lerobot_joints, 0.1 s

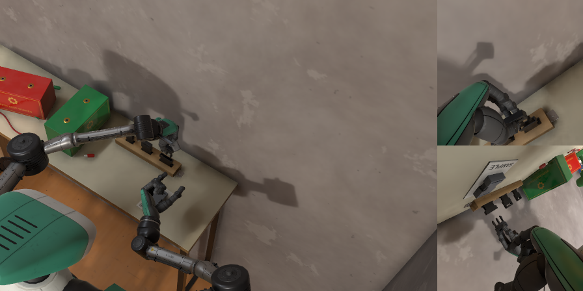R joints 102 41 -125 125 -35 -71 11, 550 -62 950, 94 -22 25, 29 93 -24, 43, tips 15 7 124, 15 87 125, 6 43 74, -10 40 66, -22 39 59. L joints 89 19 -72 73 48 -76 50, 671 34 923, -1 0 -100, -100 4 1, 7, tips 15 -33 124, 25 -54 126, 7 -56 125, -10 -43 56, -22 -42 51. Torso joints 198. Camera -225 -524 2455, 53 23 -82, 51 -86 9
{"right_j1.pos": 102.1, "right_j2.pos": 41.1, "right_j3.pos": -124.8, "right_j4.pos": 125.0, "right_j5.pos": -34.7, "right_j6.pos": -70.8, "right_j7.pos": 10.9, "right_grip.pos": 45, "right_thumb_x.pos": 14.7, "right_thumb_y.pos": 6.8, "right_thumb_z.pos": 124.2, "right_index_x.pos": 14.7, "right_index_y.pos": 86.6, "right_index_z.pos": 125.2, "right_middle_x.pos": 6.2, "right_middle_y.pos": 43.5, "right_middle_z.pos": 73.9, "right_ring_x.pos": -10.3, "right_ring_y.pos": 40.3, "right_ring_z.pos": 65.6, "right_little_x.pos": -21.6, "right_little_y.pos": 39.3, "right_little_z.pos": 59.1, "left_j1.pos": 89.4, "left_j2.pos": 18.6, "left_j3.pos": -71.8, "left_j4.pos": 73.0, "left_j5.pos": 47.9, "left_j6.pos": -76.5, "left_j7.pos": 49.7, "left_grip.pos": 7, "left_thumb_x.pos": 14.7, "left_thumb_y.pos": -32.9, "left_thumb_z.pos": 124.2, "left_index_x.pos": 24.9, "left_index_y.pos": -53.8, "left_index_z.pos": 126.1, "left_middle_x.pos": 6.8, "left_middle_y.pos": -55.5, "left_middle_z.pos": 125.0, "left_ring_x.pos": -10.1, "left_ring_y.pos": -43.1, "left_ring_z.pos": 55.8, "left_little_x.pos": -21.8, "left_little_y.pos": -41.8, "left_little_z.pos": 50.6, "t1.pos": 198.0}

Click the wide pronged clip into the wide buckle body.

{"right_j1.pos": 101.7, "right_j2.pos": 41.1, "right_j3.pos": -124.4, "right_j4.pos": 123.5, "right_j5.pos": -34.6, "right_j6.pos": -69.9, "right_j7.pos": 12.1, "right_grip.pos": 45, "right_thumb_x.pos": 14.1, "right_thumb_y.pos": 6.3, "right_thumb_z.pos": 124.1, "right_index_x.pos": 14.8, "right_index_y.pos": 86.8, "right_index_z.pos": 125.2, "right_middle_x.pos": 6.2, "right_middle_y.pos": 43.5, "right_middle_z.pos": 74.1, "right_ring_x.pos": -10.3, "right_ring_y.pos": 40.0, "right_ring_z.pos": 65.5, "right_little_x.pos": -21.5, "right_little_y.pos": 38.6, "right_little_z.pos": 59.7, "left_j1.pos": 88.2, "left_j2.pos": 18.7, "left_j3.pos": -72.8, "left_j4.pos": 73.6, "left_j5.pos": 45.5, "left_j6.pos": -75.8, "left_j7.pos": 51.4, "left_grip.pos": 0, "left_thumb_x.pos": 18.8, "left_thumb_y.pos": -49.0, "left_thumb_z.pos": 119.2, "left_index_x.pos": 22.0, "left_index_y.pos": -44.8, "left_index_z.pos": 123.0, "left_middle_x.pos": 6.0, "left_middle_y.pos": -49.8, "left_middle_z.pos": 122.5, "left_ring_x.pos": -10.2, "left_ring_y.pos": -43.4, "left_ring_z.pos": 55.6, "left_little_x.pos": -21.4, "left_little_y.pos": -41.8, "left_little_z.pos": 50.5, "t1.pos": 198.1}
